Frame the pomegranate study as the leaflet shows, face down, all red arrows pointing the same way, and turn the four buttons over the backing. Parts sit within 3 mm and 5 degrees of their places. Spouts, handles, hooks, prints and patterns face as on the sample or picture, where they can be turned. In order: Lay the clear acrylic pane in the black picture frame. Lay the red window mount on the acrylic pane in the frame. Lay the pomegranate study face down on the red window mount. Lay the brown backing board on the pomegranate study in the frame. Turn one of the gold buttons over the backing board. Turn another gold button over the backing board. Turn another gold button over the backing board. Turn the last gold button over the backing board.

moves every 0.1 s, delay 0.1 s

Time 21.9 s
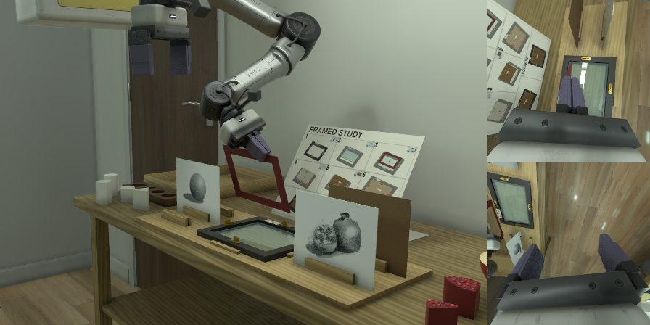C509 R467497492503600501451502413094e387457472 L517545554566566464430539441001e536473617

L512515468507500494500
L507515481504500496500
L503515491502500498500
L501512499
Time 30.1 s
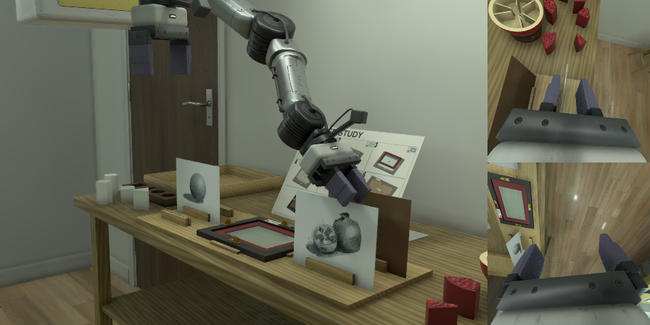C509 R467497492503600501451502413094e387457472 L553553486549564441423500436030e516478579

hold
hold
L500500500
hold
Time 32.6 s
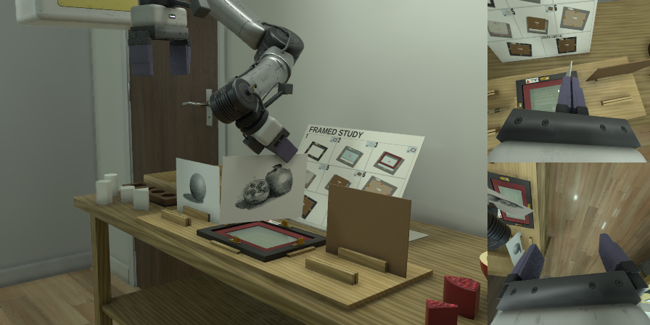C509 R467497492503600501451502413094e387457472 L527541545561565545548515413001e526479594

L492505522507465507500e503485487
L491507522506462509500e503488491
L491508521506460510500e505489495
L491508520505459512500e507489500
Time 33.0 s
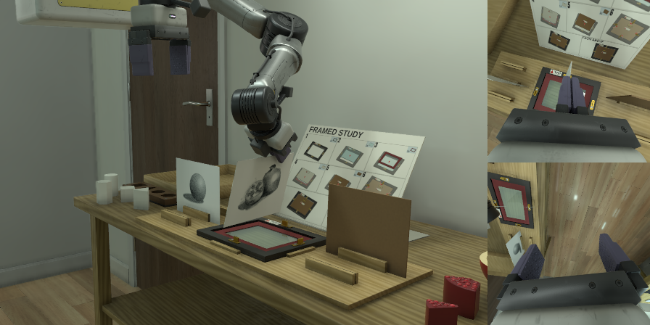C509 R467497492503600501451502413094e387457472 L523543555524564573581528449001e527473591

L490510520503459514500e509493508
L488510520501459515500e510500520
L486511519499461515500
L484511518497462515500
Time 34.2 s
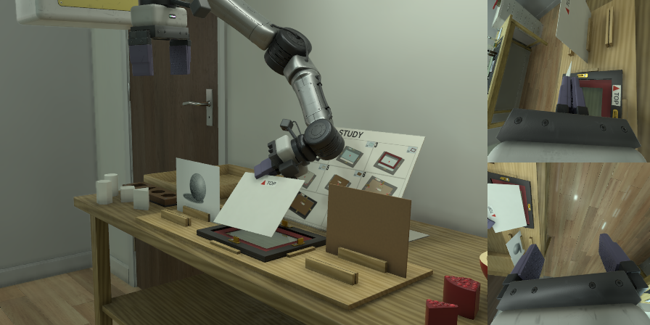C509 R467497492503600501451502413094e387457472 L510558571416549525555571545001e530483620

hold
hold
hold
L500504500
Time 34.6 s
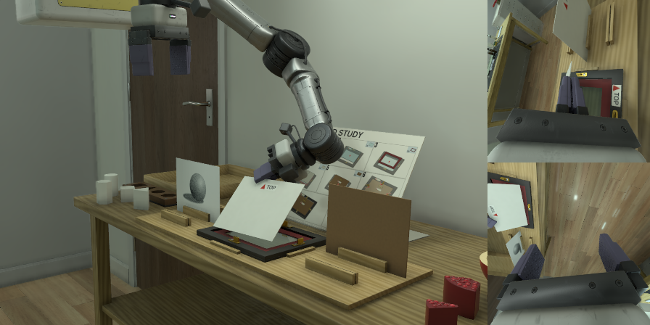C509 R467497492503600501451502413094e387457472 L510559571416549525555571545001e530484620

L500508500
L499509500
L499508500
L498505502
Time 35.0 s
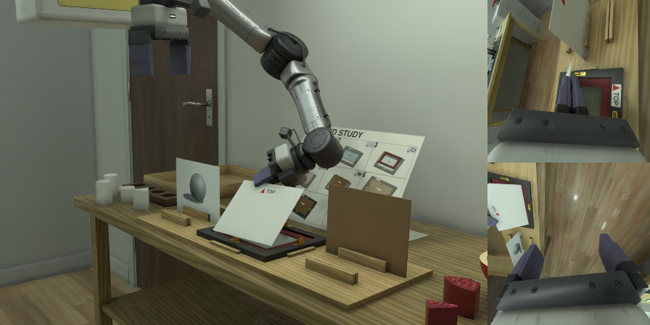C509 R467497492503600501451502413094e387457472 L509562571416549525555571545001e528486618

L497502502501501500500
L498500501501502501500
L500500498502502502500
L501500496502503502500
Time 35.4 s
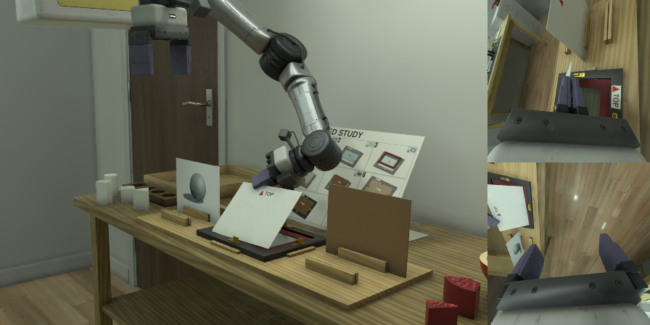C509 R467497492503600501451502413094e387457472 L509563571416547528554571545001e527486617

L502501495502503502500
L500501495
L498500495501501500535
hold
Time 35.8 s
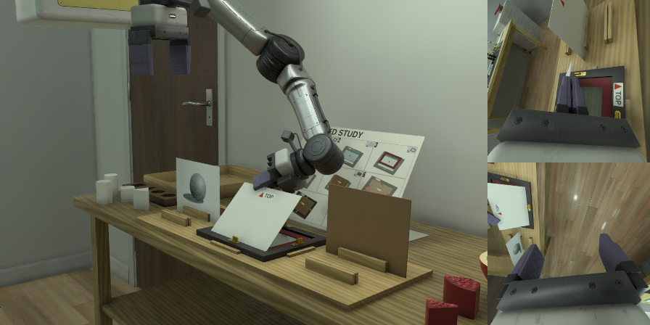C509 R467497492503600501451502413094e387457472 L509563570416545531555571545001e526487612

hold
hold
hold
hold
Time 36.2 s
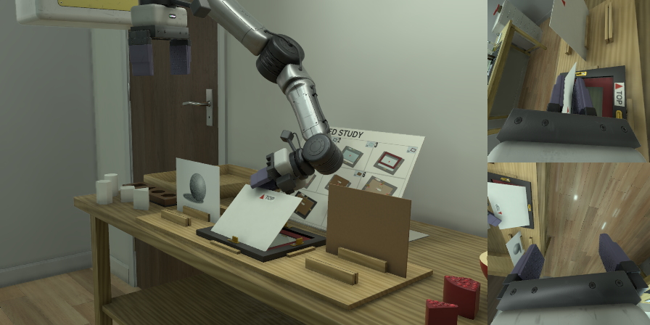C509 R467497492503600501451502413094e387457472 L509563569417545531555570545026e525487612

hold
hold
L500501500
L501503501500500499500
L503506502502500498500
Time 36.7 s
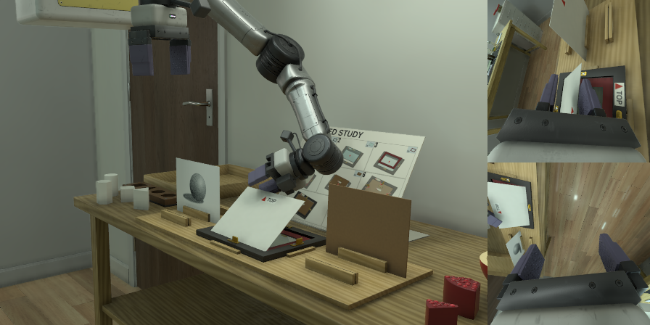C509 R467497492503600501451502413094e387457472 L509563569417546531555570545036e525487612

L506513505504500496500
L509519506506500493500
L509523507507500491500
L509524507507500490500
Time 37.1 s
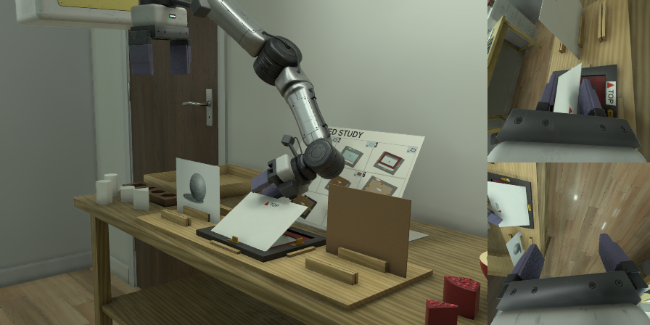C509 R467497492503600501451502413094e387457472 L511569571420549534560563549036e522490608

L507523506506501492500
L505519505505501494500
L504515503504500496500
L504512503502500497500
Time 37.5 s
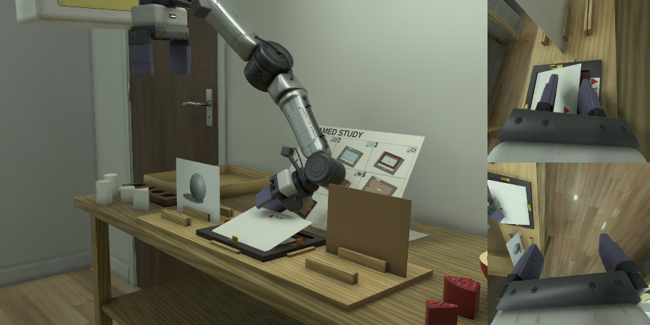C509 R467497492503600501451502413094e387457472 L514578574425554539566552554036e515493600

L504508503501500498500
L505505504
L505502504
L505501504
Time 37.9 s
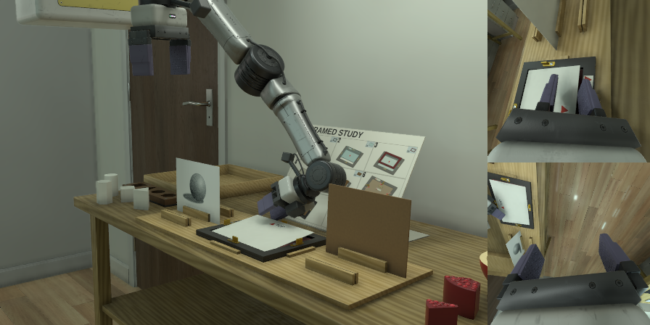C509 R467497492503600501451502413094e387457472 L516581575427555539567550555036e511495596

L504500503
L502500502
L501500501
hold
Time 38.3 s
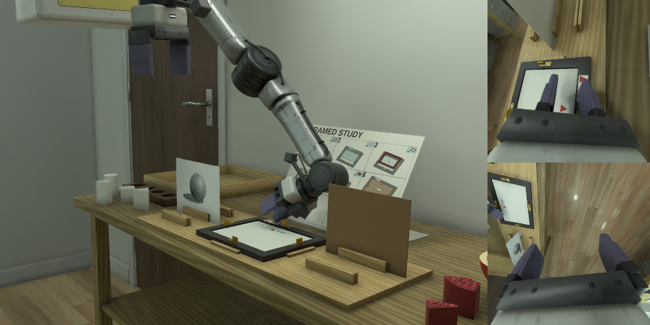C509 R467497492503600501451502413094e387457472 L517581576427555539567550555036e510495595

hold
L501496499
L501491500
L503483501500503499500
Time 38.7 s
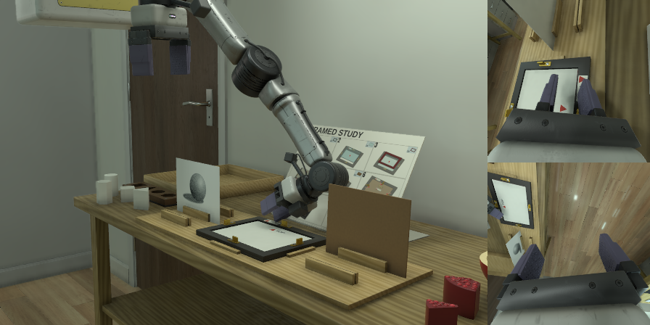C509 R467497492503600501451502413094e387457472 L517580576427555540567550555036e514494599

L505476501500506498497e533480524
L513472500501515497500e527477509
L521471500503524495500e519477494
L530474498503533493500e511478482
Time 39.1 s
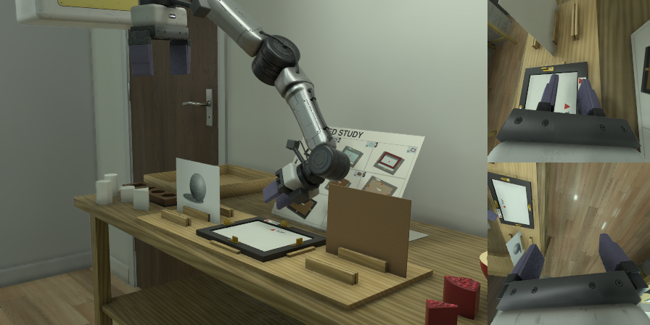C509 R467497492503600501451502413094e387457472 L521570577436557551577547544033e525485604

L537476495503539491497
L541478490502542490500
L543478485500543490500
L544477479499542490500
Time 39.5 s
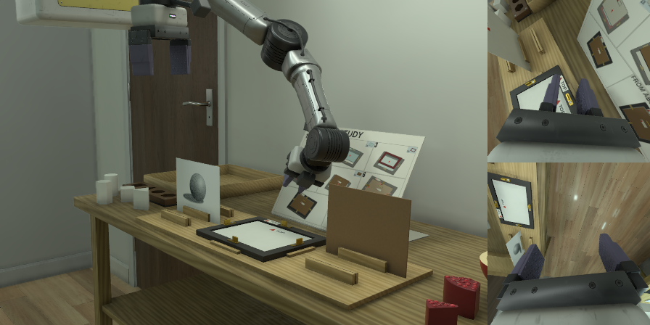C509 R467497492503600501451502413094e387457472 L537560574480561577594534497030e528476596

L545477473497542490500e508473483
L544477466495543490500e509471485
L543477461494543491500e509472489
L539479456493543492500e509474493
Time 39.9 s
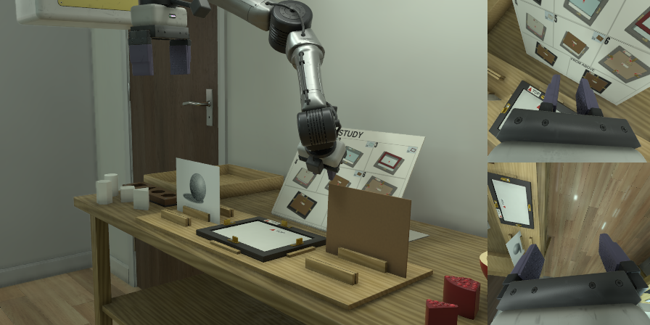C509 R467497492503600501451502413094e387457472 L555551562536564568578520441030e532464590

L534482452492543494500e508477494
L528486448492543496500e507482499
L523489447492542497500e506490504
L518493446493543498500e505494505
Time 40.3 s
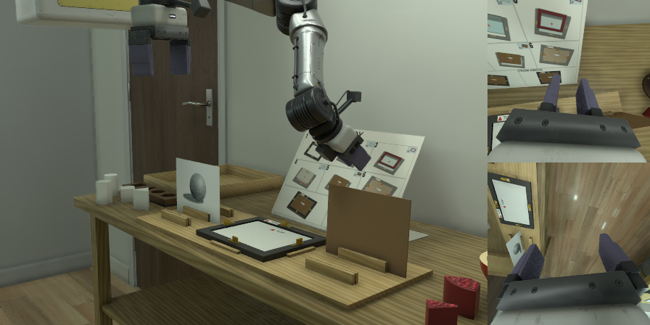C509 R467497492503600501451502413094e387457472 L569543542571565527530507405030e535457589

L513496445495543499500e503499506
L508498445497544500500e501501503
L503500448498544501500
L499502452498542501500
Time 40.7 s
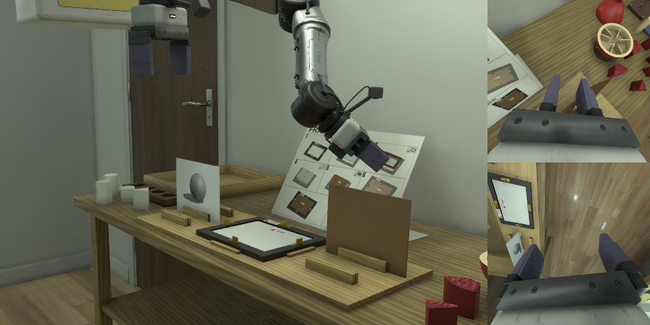C509 R467497492503600501451502413094e387457472 L574542519573564477468501405030e535456590

L496505457499538501500e496510498
L495508468499529500500e493514498
L496511480499519500500e492514496
L498511491500510501500e493511496
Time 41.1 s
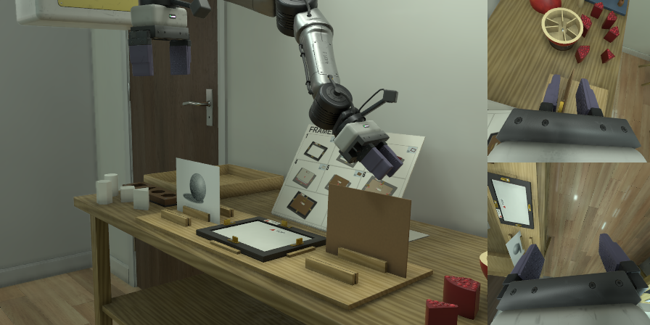C509 R467497492503600501451502413094e387457472 L573544504553564445428501431030e532460588

L499509497500504501500e495509498
L501504500
hold
hold
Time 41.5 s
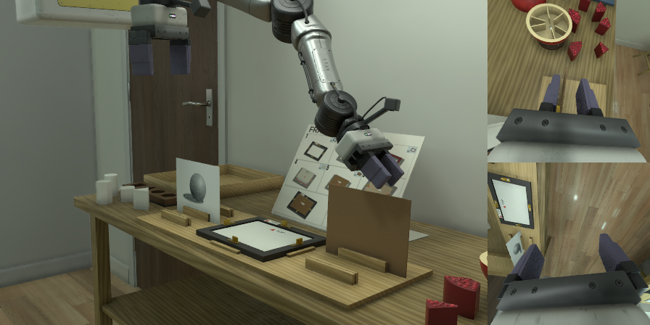C509 R467497492503600501451502413094e387457472 L572547502549564442424500436030e531463587

hold
L500504501
L500509500
L499515500
L499517500500500500485
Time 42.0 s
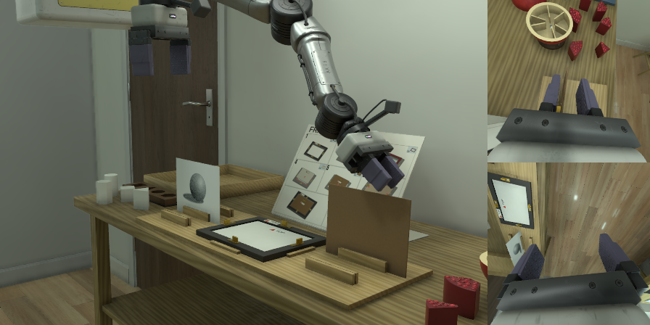C509 R467497492503600501451502413094e387457472 L572549502549564442424500435030e529466586

L500515500
L501510500500500500470
L500505500
hold
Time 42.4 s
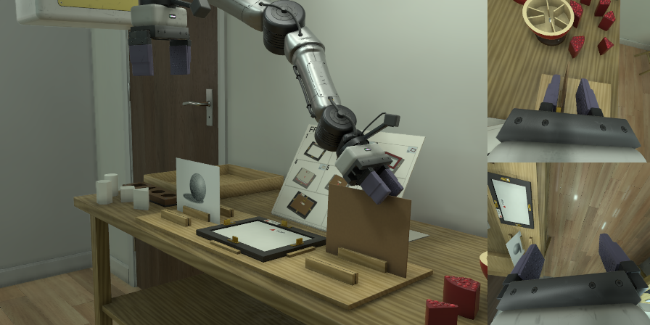C509 R467497492503600501451502413094e387457472 L572555502549564442424500435028e525470585

L500500500
hold
hold
hold
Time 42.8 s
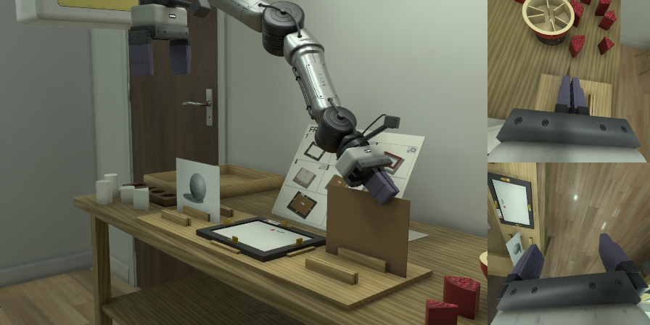C509 R467497492503600501451502413094e387457472 L572555502549564442424500435003e525470585

L500497500
L500492500
L501483500
L501477501500499500500
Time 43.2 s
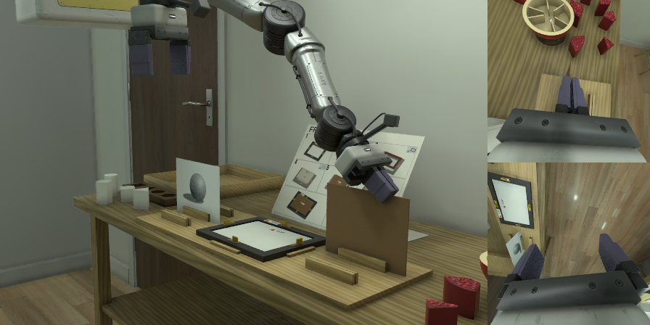C509 R467497492503600501451502413094e387457472 L572553502550564442424500435002e528467586

L499474504500496500500
L497475511500491500500
L494480524501483501500
L491487538502474501500
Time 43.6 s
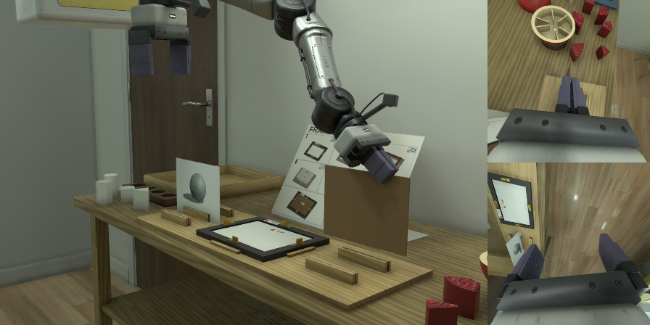C509 R467497492503600501451502413094e387457472 L571542505555564446430500429002e535458591

L490493550502466502500
L490498559503461503500e509495517
L491500566504459504500e508498517
L492501568504458504500e506502517
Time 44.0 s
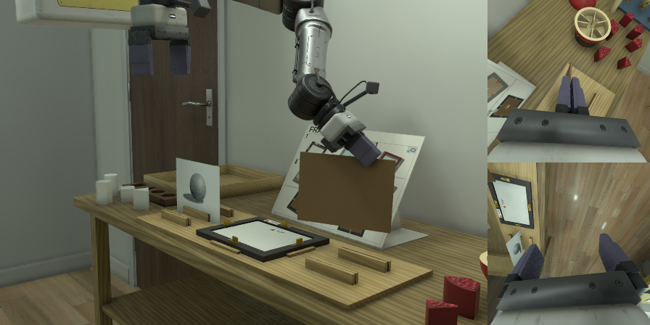C509 R467497492503600501451502413094e387457472 L567539530571569486479502402002e540455599

L491501568504457505500e505504519
L488501566505457506500e505504520
L483501563505457506500e504506520
L478502559504457506500e503508520
